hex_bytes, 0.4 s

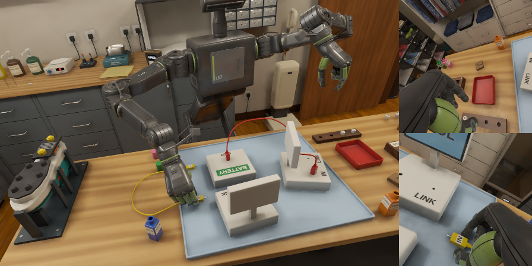R -66 590 497, 27 96 6, 20 0 -98, 12, tips 16 27 123, 16 63 124, 6 43 73, -10 40 65, -22 39 59. L 406 373 756, 0 100 0, -66 0 75, 17, tips 15 -25 124, 15 -69 125, 6 -43 74, -10 -40 66, -22 -39 59. Base. Camera 612, -5 57 82, 100 9 0

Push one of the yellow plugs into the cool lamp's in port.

80B8027CE800800800FFF80284B7EC8107B27E48018007DF8018007E480D80D7DD8067F8804800800800D37800800800800800800800800800800800800800800800800800800
